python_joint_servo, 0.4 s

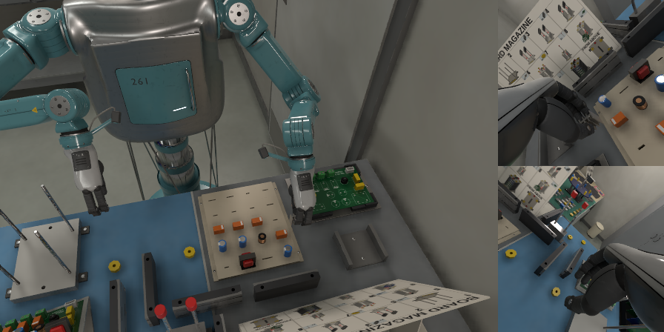R joints 82 47 -77 130 49 -91 78, 445 -157 198, 0 0 -100, 100 0 0, 34, tips 15 23 124, 21 71 125, 4 71 125. L joints 29 37 -18 107 29 -81 25, 523 297 88, 0 0 -100, -100 -1 0, 11, tips 16 -34 124, 24 -61 125, 7 -59 126. Torso joints 361. Base. Camera 1000 47 892, -63 16 -76, 23 97 1
right.servo_j([1.432, 0.822, -1.347, 2.273, 0.853, -1.594, 1.369])
right.gripper.move(0.034)
right.move_thumb(0.015, 0.023, 0.124)
right.move_index(0.021, 0.071, 0.125)
right.move_middle(0.004, 0.071, 0.125)
left.servo_j([0.501, 0.639, -0.317, 1.870, 0.502, -1.417, 0.438])
left.gripper.move(0.011)
left.move_thumb(0.016, -0.034, 0.124)
left.move_index(0.024, -0.061, 0.125)
left.move_middle(0.007, -0.059, 0.126)
torso.move(0.361)
base.move(0.000, 0.000, 0.000)

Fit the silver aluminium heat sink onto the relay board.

right.servo_j([1.432, 0.822, -1.347, 2.272, 0.853, -1.594, 1.368])
right.move_thumb(0.016, 0.022, 0.125)
right.move_middle(0.004, 0.071, 0.126)
left.servo_j([0.229, 0.837, -0.099, 1.943, 0.674, -1.275, 0.360])
left.gripper.move(0.000)
left.move_thumb(0.016, -0.046, 0.121)
left.move_index(0.023, -0.055, 0.123)
left.move_middle(0.006, -0.052, 0.123)
